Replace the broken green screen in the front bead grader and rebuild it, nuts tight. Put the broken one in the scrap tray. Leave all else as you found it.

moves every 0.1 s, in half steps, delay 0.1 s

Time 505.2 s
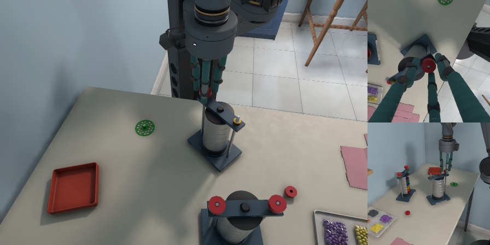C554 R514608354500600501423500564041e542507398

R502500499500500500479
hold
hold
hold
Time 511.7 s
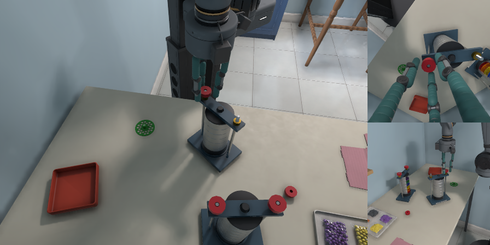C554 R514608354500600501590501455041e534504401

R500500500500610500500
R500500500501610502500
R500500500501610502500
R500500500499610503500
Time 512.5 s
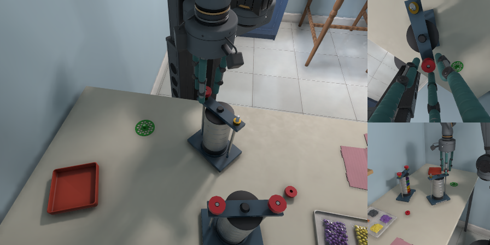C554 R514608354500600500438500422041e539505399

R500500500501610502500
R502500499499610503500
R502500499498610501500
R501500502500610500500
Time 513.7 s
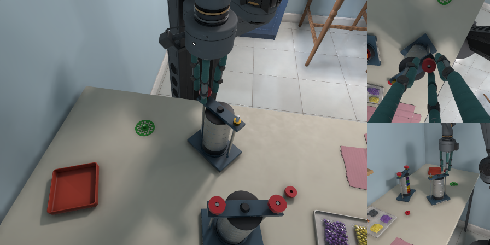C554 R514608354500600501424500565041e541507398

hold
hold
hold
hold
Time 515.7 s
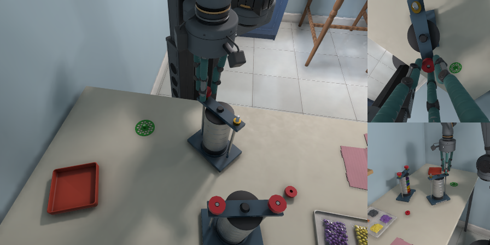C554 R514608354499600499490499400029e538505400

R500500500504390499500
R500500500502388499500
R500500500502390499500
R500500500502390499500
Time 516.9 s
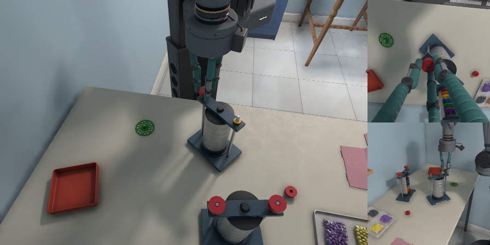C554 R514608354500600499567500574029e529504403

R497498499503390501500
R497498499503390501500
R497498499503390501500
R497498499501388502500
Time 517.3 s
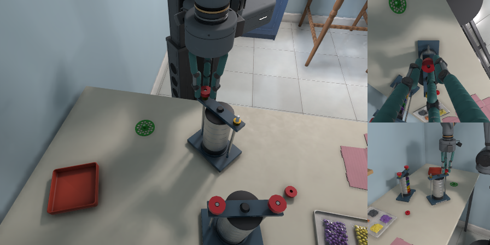C554 R514608354501600500490500600029e524504404

R499498498501390502500
R499498498501404502500
R499498498501424502500
R499500498501454502500
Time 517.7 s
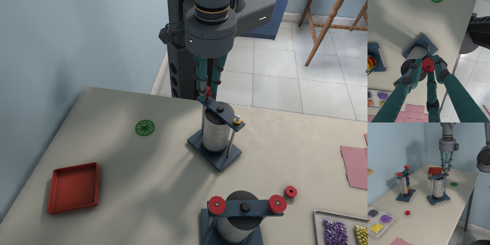C554 R514608354500600500425500566029e521504404

R499500498500484500500
R499496498
R499492498e491500506
R499494498
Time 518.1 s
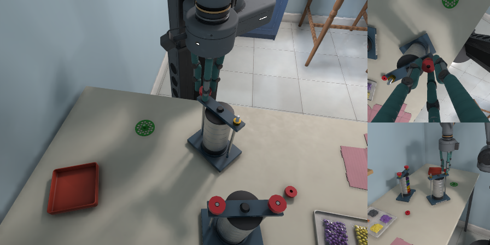C554 R514607354500600501416499555029e520504405

hold
hold
R500486500
R499472498500502500500
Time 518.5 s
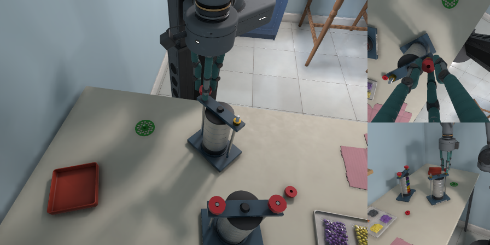C554 R514605354500600501417499555029e519504406

R493472492500508500500e487500505
R485482484500516500500e483502494
R476504471500524500500
R468524457500530500500
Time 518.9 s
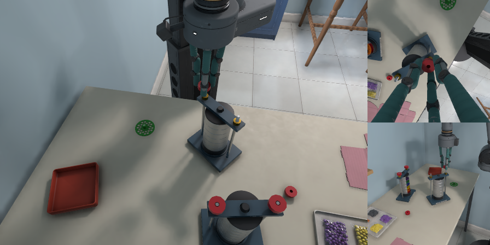C554 R512601351500600500422499562029e517504404

R460546447500540500500
R451562442498548501500
R448574439496552501500
R450580438496554501500
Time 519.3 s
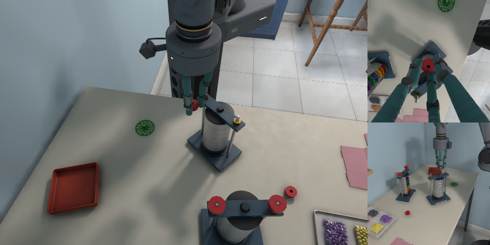C554 R503612340500600502445499583029e512510386

R452582439496556501500
R453582441496556501500
R453582441496556501500
R453584441499556503500
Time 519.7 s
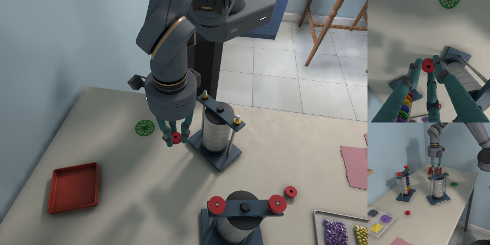C554 R491633325501600501489499599029e504522369

R454584443499554503500
R457582444496552501500
R465574454496548501500
R474566467496540501500
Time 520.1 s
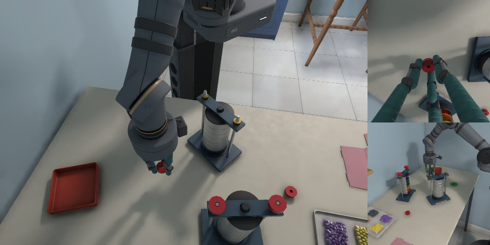C554 R482650314501600502528498596029e497540356

R486550480497528503500
R494536490496518501500
R499526496498508501500
R500520500
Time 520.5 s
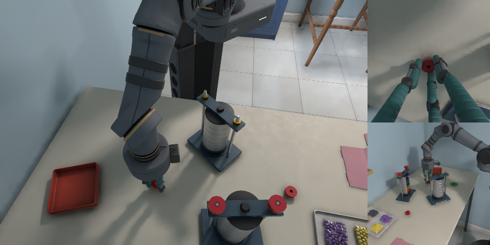C554 R480659311500600501542500591029e496547353

R500510500
R500502500500500500515
hold
R500502500
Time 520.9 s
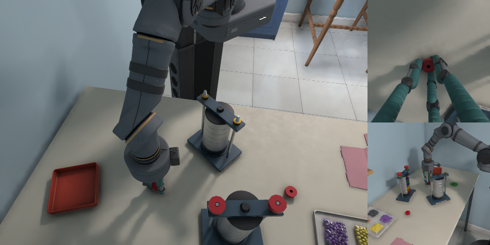C554 R480661311500600501542499591035e496548352

hold
hold
hold
hold
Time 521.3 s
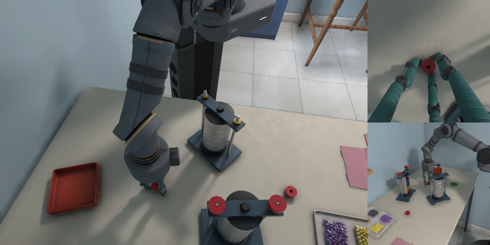C554 R480661311500600501542499591044e496548352

hold
R500486500
R501468502
R506448509
R513432516500498500497
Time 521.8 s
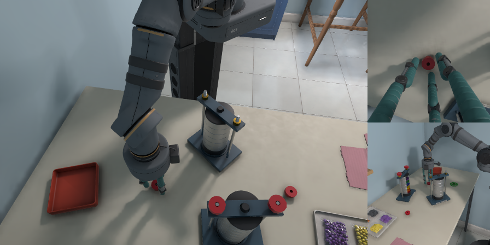C554 R480654312500600500542500591044e497543354

R528422532
R540414547502498499497
R545412555502498499500
R549412558
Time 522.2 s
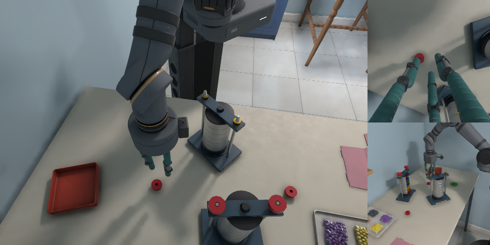C554 R488636321500600499540501592040e503525365

R549414560502498499500
R549414560502496499495
R549414560
R549414560504498499497
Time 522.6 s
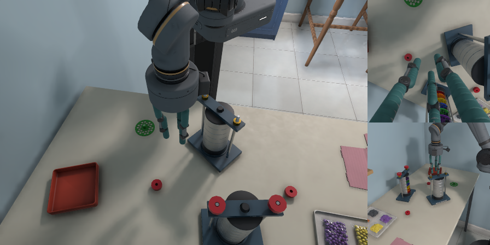C554 R498617334499600498538502592035e513511382

R550416562504498500500
R552422561504498500500
R549434558504498499500
R542452552504498499500
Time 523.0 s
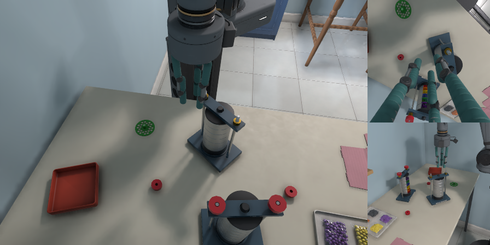C554 R510599348499600499537501593033e522504401

R534476543
R527496530
R517512515502498499500
R507520506
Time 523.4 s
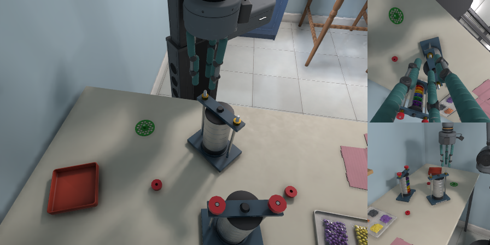C554 R514599354499600500536501593033e525503408

R501516502
hold
hold
hold
R499514498
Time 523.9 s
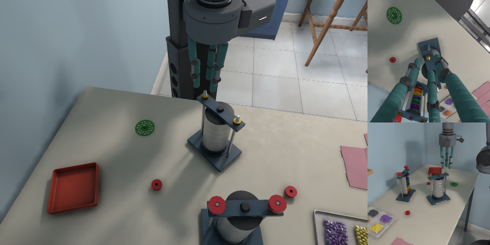C554 R514600354499600500536500593033e525503408

R499530498
R500540500
R500540500
R500536500499500498500
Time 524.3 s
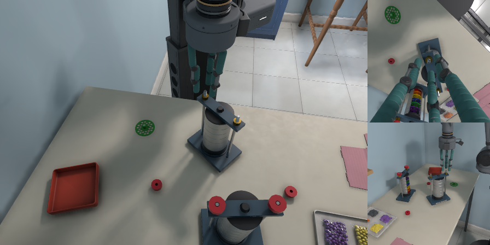C554 R514608354500600500536500593033e524504404

R500526500
R500514500
hold
hold
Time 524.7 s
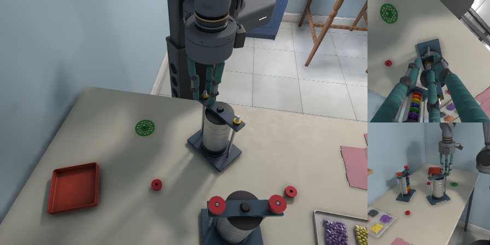C554 R514612354500600500536500593033e524504402

R500498500500500500476
hold
hold
hold
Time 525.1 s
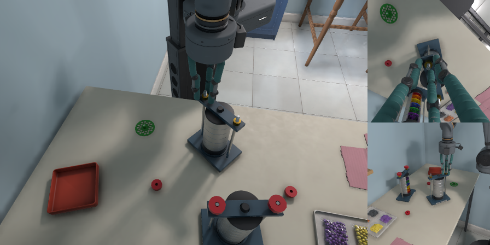C554 R514611354500600500536500593022e524504402

hold
hold
hold
hold
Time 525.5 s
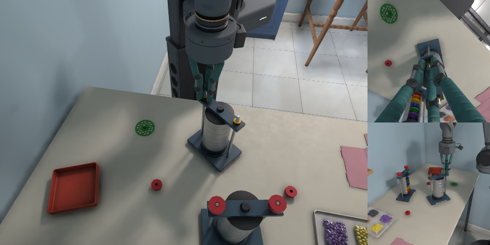C554 R514611354500600500536500593016e524504402

hold
R500490500
R500480500
R498470501
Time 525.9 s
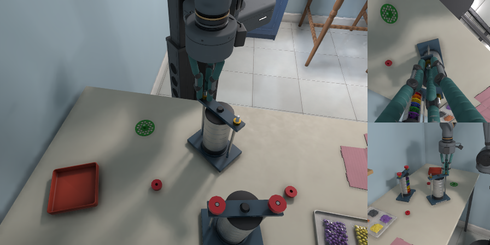C554 R514608354500600500536500593016e524504403

R498468501
R499472498
R500480500
R500490500
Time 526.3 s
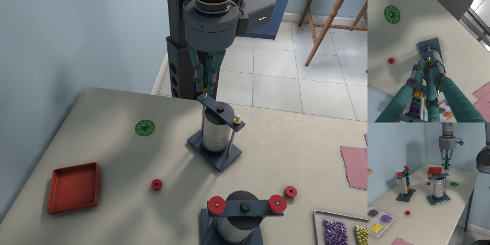C554 R514603354500600500536500593016e524504406

hold
hold
R495492498
R486486497
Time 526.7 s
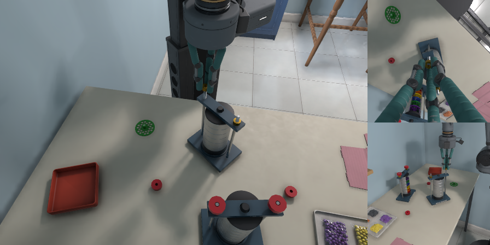C554 R514602354500600500536500593016e524504406

R470498495
R454518492
R441542487
R432560486
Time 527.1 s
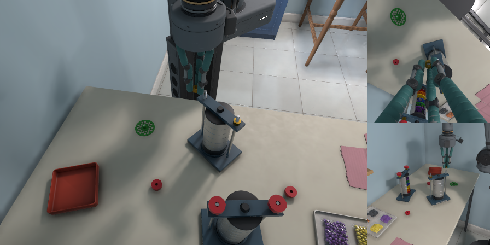C554 R505606352501600501536499593016e519504402

R428574485
R425582484
R425586484
R426588486
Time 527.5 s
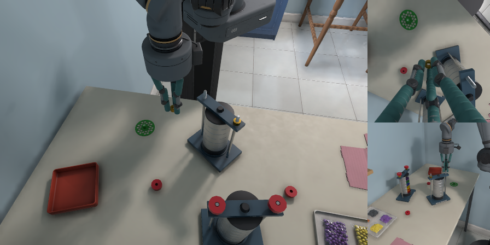C554 R487625348501600501536498593016e506510388

R428588485
R428588485
R428586485
R428584485
